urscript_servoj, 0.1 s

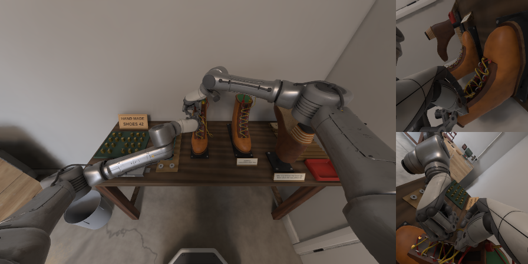R joints 85 37 -71 85 100 -53 -30, 719 28 210, 18 0 -98, 2 100 1, 1, tips 18 38 122, 19 64 123, 7 47 75, -11 44 68. L joints 42 40 -57 109 -5 -28 -20, 711 26 189, 98 -8 -21, 9 100 1, 0, tips 18 -44 123, 20 -58 125, 7 -47 73, -11 -45 65. Torso joints 666. Base. Head 0 42. Camera 140 1 611, 74 0 -67, 0 -100 0
servoj([1.4815, 0.6478, -1.2478, 1.4824, 1.7375, -0.9202, -0.5314]) # right
rq_move(252) # right
set_thumb([0.018, 0.038, 0.122]) # right
set_index([0.019, 0.064, 0.123]) # right
set_middle([0.007, 0.047, 0.075]) # right
set_ring([-0.011, 0.044, 0.068]) # right
servoj([0.7343, 0.6905, -1.0028, 1.8976, -0.0931, -0.4930, -0.3527]) # left
rq_move(255) # left
set_thumb([0.018, -0.044, 0.123]) # left
set_index([0.020, -0.058, 0.125]) # left
set_middle([0.007, -0.047, 0.073]) # left
set_ring([-0.011, -0.045, 0.065]) # left
set_torso([0.666])
set_base([0.000, 0.000, 0.0000])
set_head([0.0000, 0.7322])

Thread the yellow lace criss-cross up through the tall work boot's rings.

rq_move(238) # right
set_thumb([0.018, 0.035, 0.122]) # right
set_index([0.018, 0.067, 0.124]) # right
set_middle([0.006, 0.047, 0.079]) # right
set_ring([-0.011, 0.044, 0.071]) # right
rq_move(254) # left
set_thumb([0.019, -0.050, 0.121]) # left
set_index([0.021, -0.051, 0.122]) # left
set_ring([-0.011, -0.045, 0.066]) # left
set_base([0.000, 0.000, -0.0001])
